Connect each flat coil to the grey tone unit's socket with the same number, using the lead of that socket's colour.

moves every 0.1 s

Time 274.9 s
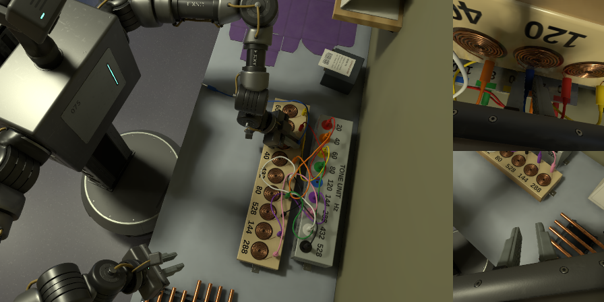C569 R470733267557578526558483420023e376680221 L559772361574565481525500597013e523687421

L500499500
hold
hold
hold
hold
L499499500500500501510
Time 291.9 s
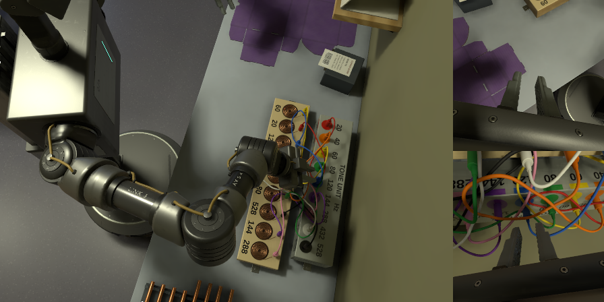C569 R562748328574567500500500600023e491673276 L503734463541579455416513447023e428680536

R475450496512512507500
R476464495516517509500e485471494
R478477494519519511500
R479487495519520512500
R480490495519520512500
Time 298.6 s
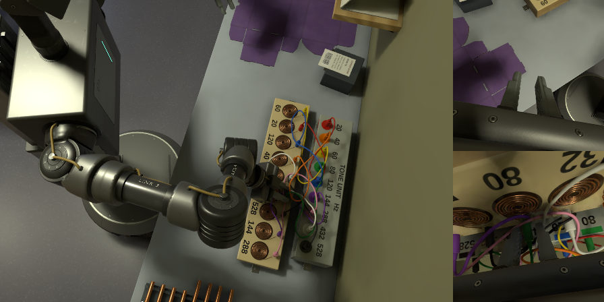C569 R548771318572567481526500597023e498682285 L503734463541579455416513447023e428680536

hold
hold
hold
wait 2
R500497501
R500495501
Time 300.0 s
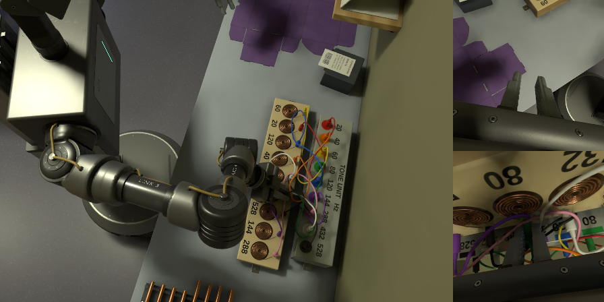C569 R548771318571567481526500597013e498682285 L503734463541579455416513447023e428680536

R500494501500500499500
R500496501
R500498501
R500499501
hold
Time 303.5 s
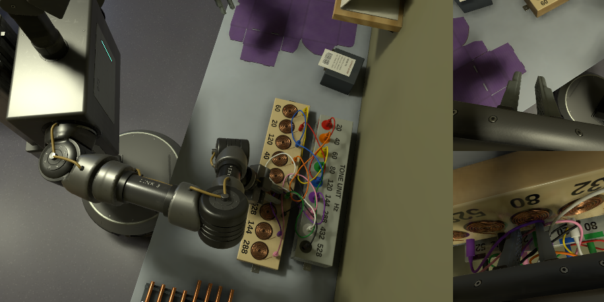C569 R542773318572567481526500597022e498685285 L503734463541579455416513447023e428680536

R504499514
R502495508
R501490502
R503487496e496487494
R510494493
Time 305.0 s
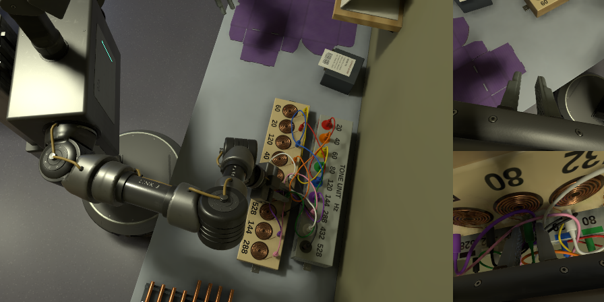C569 R547771318572567481526500597015e498683285 L503734463541579455416513447023e428680536

hold
hold
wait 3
R500507500
R500513499e500514496
R500514499500500501500e499515494
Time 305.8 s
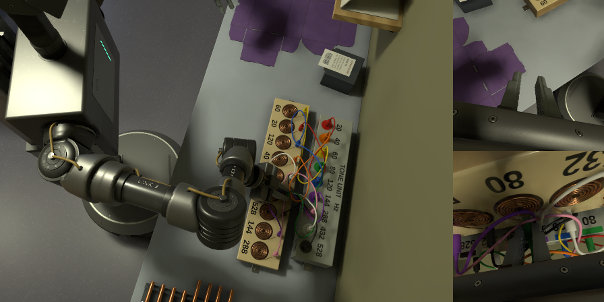C569 R547771318573565480526500597013e498685285 L502733463541579455416513447023e428679536

Re500511496
R500512499501500503500
hold
hold
R500513499
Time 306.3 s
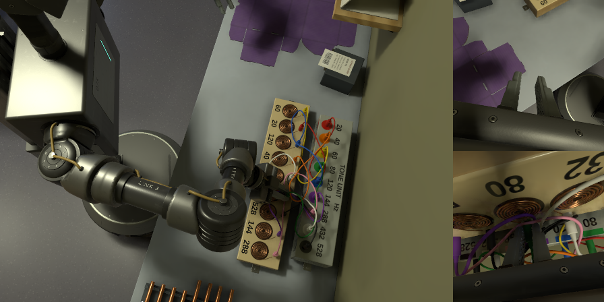C569 R547772318573566480526500597013e498687284 L502734463541579455416513447023e428680536

R500514499
R501515499
R500514500
R500507500
R500499500
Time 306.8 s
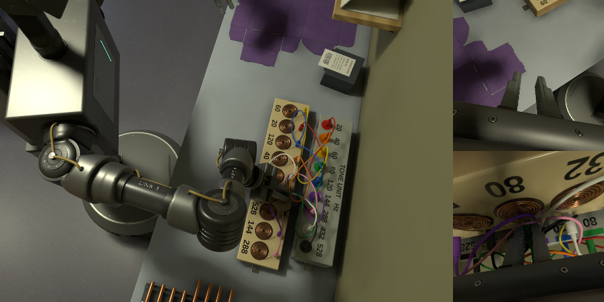C569 R547772318573566480526500597013e498687284 L502734463541579455416513447023e428680536

R500498500500500502500
hold
R499498500500500500500
hold
hold
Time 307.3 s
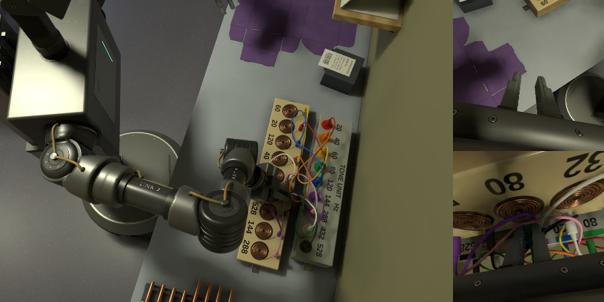C569 R548772318572567481526500597013e497686283 L503734463541579455416512447023e428680536

R499498500500500500510
R499499500
hold
R498499500
R491489502
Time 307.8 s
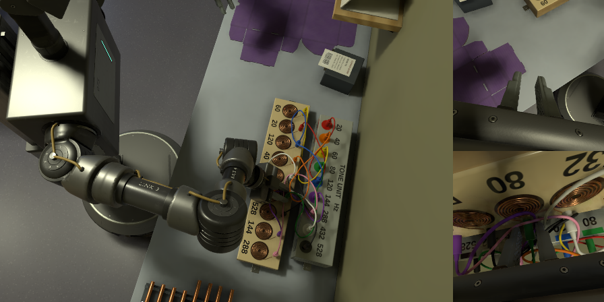C569 R547771318572567481526500597022e497686283 L503734463541579455416513447023e428679536

R483476505e500476511
R479461507e498454521
R480451505501501500500e491438523
R481445503506504500500e482437509
R481447501513509500500e475447491
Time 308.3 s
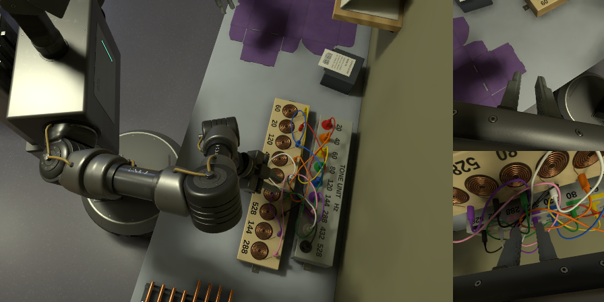C569 R537750321572567482529495596023e494664290 L503734464541579455416512447023e428679536

R484457499519513501500
R487470498522514501500
R489479498523515501500
R490484498523515502500
R490487499524516503500
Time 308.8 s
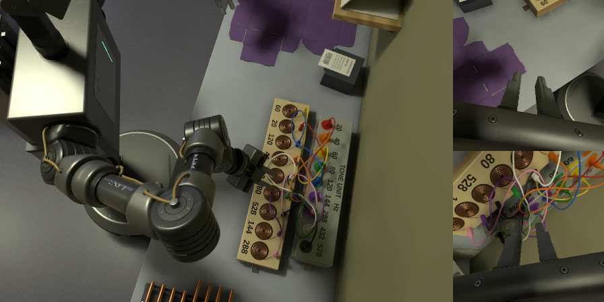C569 R531737320567574492551462577023e483653276 L503734463541579455416512447023e428680536

R490489499524516504500
R490491498523515505500
R490492498522515506500
R490494499522515507500
R490495500522515508500
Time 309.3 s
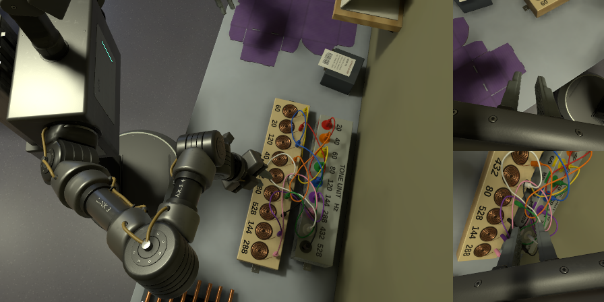C569 R527733319560580504570445545023e473654262 L503734463541579455416513447023e428680536

R490497499522515509500
R490498499522515510500
R490500499522514510500
R490500500522514511500
R490501500522514511500
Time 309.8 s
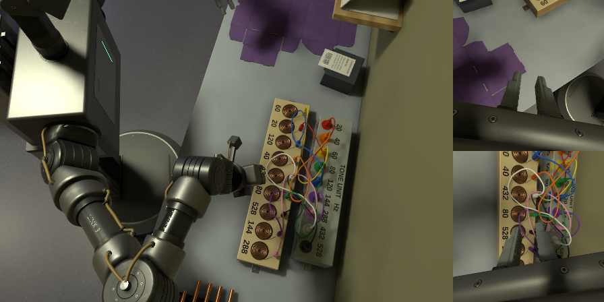C569 R521732319548584523587450499023e464662249 L503734463541579455416513447023e428680536

R490502500522514512500
R490502500521513512500
R490502500521513513500
R490503500521513513500e480520480
R490504500522512513500e479521482
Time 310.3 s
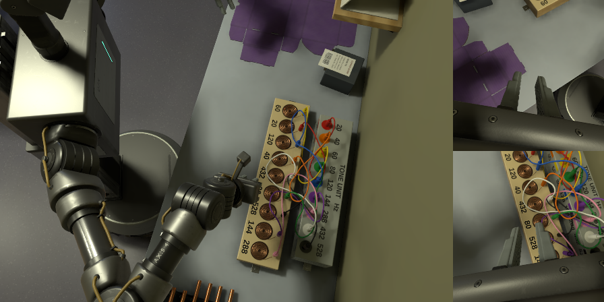C569 R517733319539582542591474467023e455672238 L503734463541579455416513447023e428680536

R491505500522512513500
R491505500520511513500
R494503500513507508500
hold
hold
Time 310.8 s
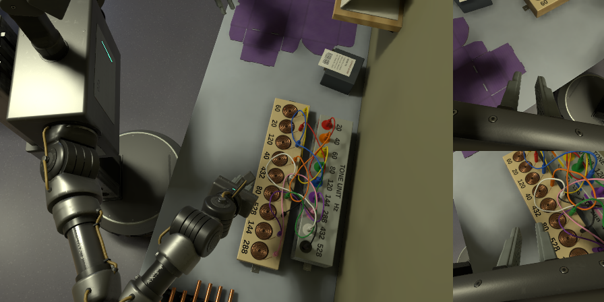C569 R513735319534574558587500450023e448681232 L503734463541579455416513447023e428680536

hold
hold
hold
hold
hold
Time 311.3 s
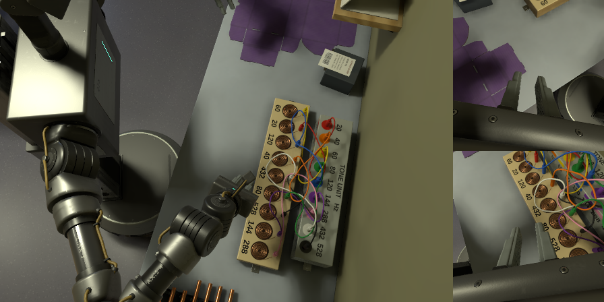C569 R513735319534574558587499450023e448681232 L503734463541579455416513447023e428680536

hold
hold
hold
hold
hold
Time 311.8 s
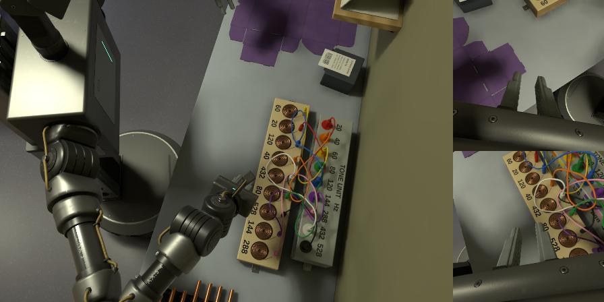C569 R513735319534574558587499450023e448681233 L503734463541579455416513447023e428680536

done
